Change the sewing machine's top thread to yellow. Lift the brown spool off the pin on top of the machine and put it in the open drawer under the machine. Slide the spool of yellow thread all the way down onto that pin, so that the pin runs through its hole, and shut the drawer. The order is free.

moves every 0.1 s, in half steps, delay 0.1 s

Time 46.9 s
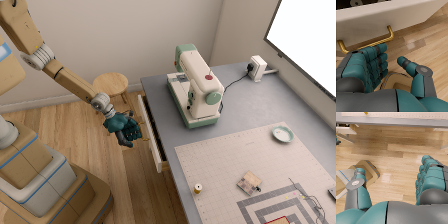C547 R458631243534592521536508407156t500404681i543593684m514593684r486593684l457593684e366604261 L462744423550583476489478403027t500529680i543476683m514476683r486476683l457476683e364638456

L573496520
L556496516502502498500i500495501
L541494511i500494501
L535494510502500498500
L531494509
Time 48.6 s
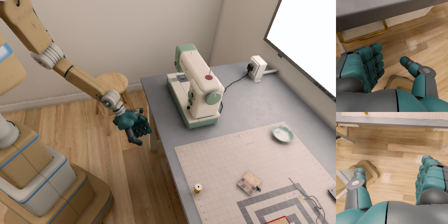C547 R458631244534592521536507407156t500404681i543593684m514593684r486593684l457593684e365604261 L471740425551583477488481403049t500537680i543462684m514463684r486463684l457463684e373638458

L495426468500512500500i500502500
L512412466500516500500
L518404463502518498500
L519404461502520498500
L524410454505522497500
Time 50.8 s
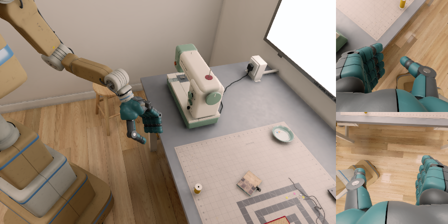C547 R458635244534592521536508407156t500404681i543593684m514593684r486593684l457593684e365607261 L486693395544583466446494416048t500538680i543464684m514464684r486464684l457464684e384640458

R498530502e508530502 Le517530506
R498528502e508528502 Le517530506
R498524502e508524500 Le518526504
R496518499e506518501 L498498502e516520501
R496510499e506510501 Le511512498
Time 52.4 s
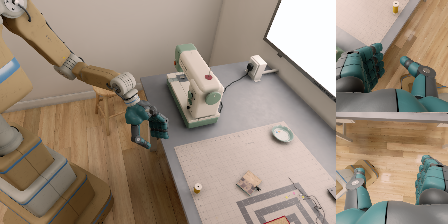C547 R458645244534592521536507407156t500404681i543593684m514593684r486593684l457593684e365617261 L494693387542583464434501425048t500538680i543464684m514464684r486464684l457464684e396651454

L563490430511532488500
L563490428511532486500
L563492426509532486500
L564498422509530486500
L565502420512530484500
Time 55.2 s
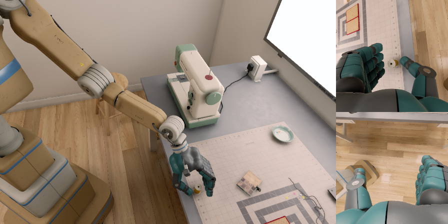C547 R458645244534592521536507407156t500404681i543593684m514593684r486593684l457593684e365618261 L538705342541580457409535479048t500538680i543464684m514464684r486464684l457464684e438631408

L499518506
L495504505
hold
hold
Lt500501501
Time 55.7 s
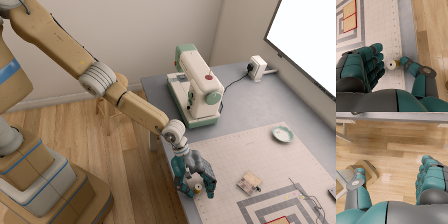C547 R458645243534592521536508407156t500404681i543593684m514593684r486593684l457593684e365618261 L540710342541580457409535479047t500538680i543464684m514464684r486464684l457464684e442626404

Lt500498501i500503500m500503500r500503500l500503500
Lt500493501i500509500m500509500r500509500l500509500
Lt500489500i500512500m500512500r500512500l500512500
Lt500488500i500512500m500512500r500512500l500512500
Lt500499500i500499500m500499500r500499500l500499500
Lt500496498i500498499m500498499r500498499l500498499
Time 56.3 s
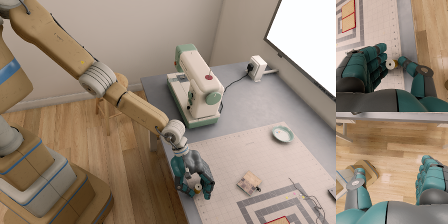C547 R458645243534592521536508407156t500404681i543593684m514593684r486593684l457593684e365618261 L539710342541581457409535479030t500532681i543476684m514476684r486476684l457476684e442626404

L497494503t500492497i500499499m500499499r500499499l500499499
Lt500487495i500503498m500503498r500503498l500503498
Lt500488496i500503499m500503499r500503499l500503499
hold
hold
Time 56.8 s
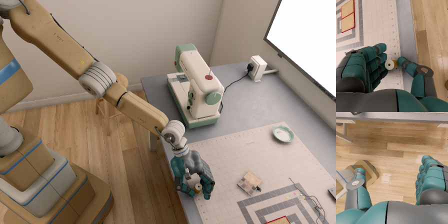C547 R458645243534592521536508407156t500404681i543593684m514593684r486593684l457593684e365618261 L539711342541581457409535479028t500529679i543475682m514475682r486475682l457475682e442626404

L497480503
L497464505
L494442509t500492498i500503500m500503500r500503500l500503500
L491426514500498500500t500496500
L486412526500496500500t500503503i500501501m500501501r500501501l500501501
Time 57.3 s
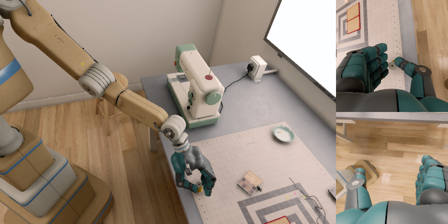C547 R458645244534592521536508407156t500404681i543593684m514593684r486593684l457593684e365618261 L539702343541580457409536479017t500520677i543477682m514477682r486477682l457477682e439630408

L483406541502494502500t500503503i500502501m500502501r500502501l500502501
L481408551502490502500t500502503i500502501m500502501r500502501l500502501
L484426544502490502500t500503502i500499501m500499501r500499501l500499501
L492464525t500497500i500501500m500501500r500501500l500501500
L499490506t500500501i500502500m500502500r500502500l500502500
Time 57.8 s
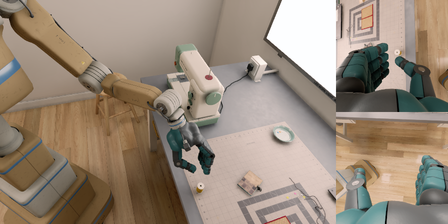C547 R458645244534592521536508407156t500404681i543593684m514593684r486593684l457593684e365618261 L535680353544581462410535473018t500523680i543479683m514479683r486479683l457479683e434636420

Lt500496499
Lt500501500i500500501m500500501r500500501l500500501
Lt500501500i500501500m500501500r500501500l500501500
L496498501t500506501i500496500m500496500r500496500l500496500
L497504495t500511501i500491500m500491500r500491500l500491500
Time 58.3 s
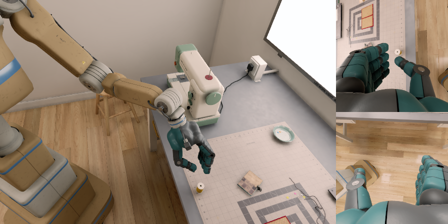C547 R458645244534592521536508407156t500404681i543593684m514593684r486593684l457593684e365618261 L535681353543582462410535473015t500522680i543480684m514480684r486480684l457480684e435636420

L499512487500502500500t500516501i500485500m500485500r500485500l500485500
L498520479498504500500t500514500
L497524475498506498500
L497524477
L496524479498504500500
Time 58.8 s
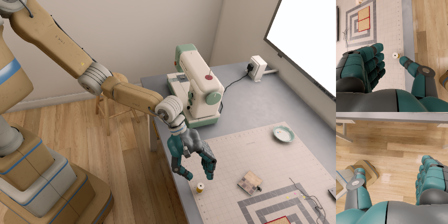C547 R458645244534592521536508407156t500404681i543593684m514593684r486593684l457593684e365618261 L536686348542581460410535476045t500537680i543466684m514466684r486466684l457466684e435635417

L497526477498504500500t500501500
L499528477498504498500
L502530482498504498500
L506536491498504500500
L513538499
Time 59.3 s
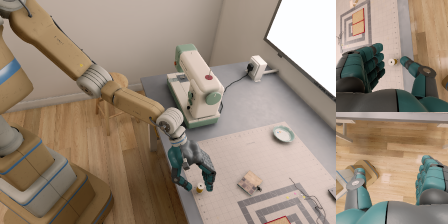C547 R458645244534592521536507407156t500404681i543593684m514593684r486593684l457593684e365618261 L536696342541580457409535479047t500538680i543465684m514465684r486465684l457465684e435634411

L515540505
L512542509
L508538510
L502528509
L498514508
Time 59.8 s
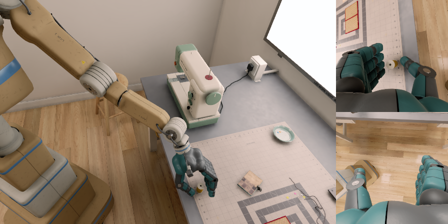C547 R458645244534592521536507407156t500404681i543593684m514593684r486593684l457593684e365618261 L541708343541580456409535479047t500538680i543465684m514465684r486465684l457465684e441627406

hold
hold
hold
L491496504
Lt500501500
hold
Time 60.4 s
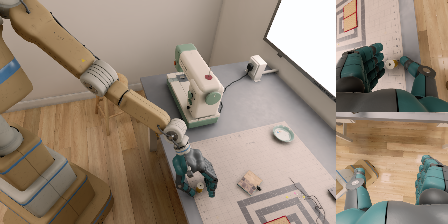C547 R458645244534592521536508407156t500404681i543593684m514593684r486593684l457593684e365618261 L541710343541580457409535479047t500538680i543465684m514465684r486465684l457465684e444624404

Lt500497500i500504500m500504500r500504500l500504500
Lt500491500i500510500m500510500r500510500l500510500
Lt500489500i500512500m500512500r500512500l500512500
Lt500501500i500512500m500512500r500512500l500512500
L497492505t500499500i500498500m500498500r500498500l500498500
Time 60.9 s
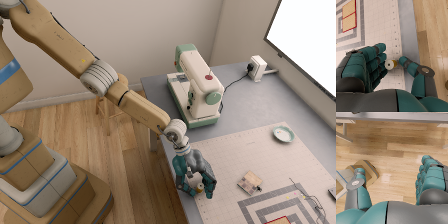C547 R458645243534592521536508407156t500404681i543593684m514593684r486593684l457593684e365618261 L541710343540580457409534479033t500534681i543475684m514475684r486475684l457475684e444624404

Lt500495498i500497499m500497499r500497499l500497499
Lt500488497i500498499m500498499r500498499l500498499
L495494505500500498500t500487496i500502498m500502498r500502498l500502498
Li500502499m500502499r500502499l500502499
hold
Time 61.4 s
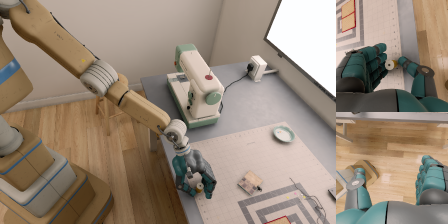C547 R458645243534592521536508407156t500404681i543593684m514593684r486593684l457593684e365618261 L541710343540581457408534479031t500532679i543475682m514475682r486475682l457475682e444623403

hold
hold
hold
L494486507
L494484507t500495499i500498500m500498500r500498500l500498500
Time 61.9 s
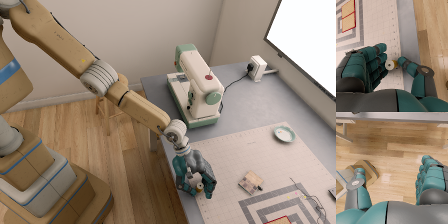C547 R458645243534592521536508407156t500404681i543593684m514593684r486593684l457593684e365618261 L541710343541581457409535479029t500530679i543475682m514475682r486475682l457475682e444623403

L496484507t500502501i500495501m500495501r500495501l500495501
L494486507t500507502i500494501m500494501r500494501l500494501
Li500495501m500495501r500495501l500495501
hold
hold
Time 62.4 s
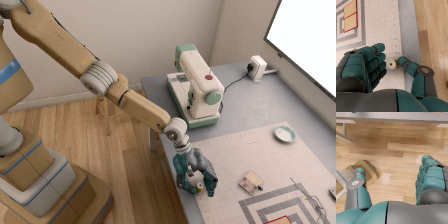C547 R458645244534592521536508407156t500404681i543593684m514593684r486593684l457593684e365618261 L541709344541580457409535479036t500532679i543470683m514470683r486470683l457470683e443625405

Lt500502501
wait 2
Lt500495500i500505500m500505500r500505500l500505500
Lt500489500i500511500m500511500r500511500l500511500
Lt500488500i500511500m500511500r500511500l500511500
Lt500496499i500501500m500501500r500501500l500501500
Lt500499500i500501500m500501500r500501500l500501500
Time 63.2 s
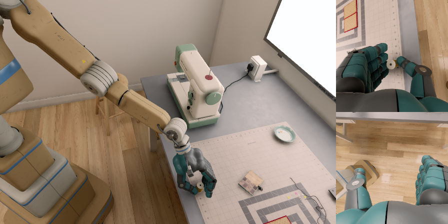C547 R458645244534592521536508407156t500404681i543593684m514593684r486593684l457593684e365618261 L541709344541580457409535479024t500527680i543478683m514478683r486478683l457478683e443625405

Lt500498500i500501500m500501500r500501500l500501500
Lt500493498i500504499m500504499r500504499l500504499
Lt500488496i500506499m500506499r500506499l500506499
Lt500487495i500506498m500506498r500506498l500506498
hold
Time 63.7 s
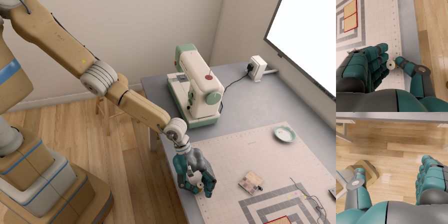C547 R458645244534592521536508407156t500404681i543593684m514593684r486593684l457593684e365618261 L541709344541580457409535479018t500523679i543480683m514480683r486480683l457480683e443625405

L491492504
hold
hold
L494480501
L493466503
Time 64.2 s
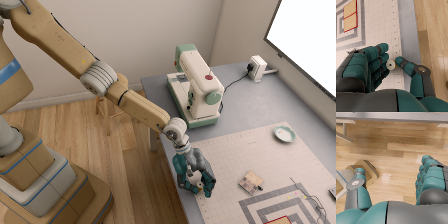C547 R458645244534592521536508407156t500404681i543593684m514593684r486593684l457593684e365618261 L541709344541580457409535479017t500523679i543480683m514480683r486480683l457480683e442626405

L494444507
L491428514500498500500
L486412528502494500500
L477408540502492502500
L475406548502490502500
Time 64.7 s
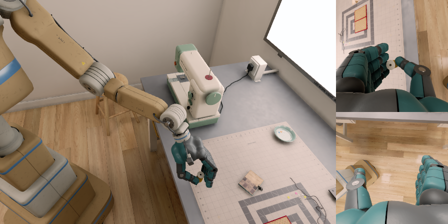C547 R458645244534592521536508407156t500404681i543593684m514593684r486593684l457593684e365618261 L539691348542581459410536477017t500523679i543480683m514480683r486480683l457480683e437632413

L476410554502488502500
L477412556502488502500
L478414561503486503500
L480416565502484502500
L481420569502482500500
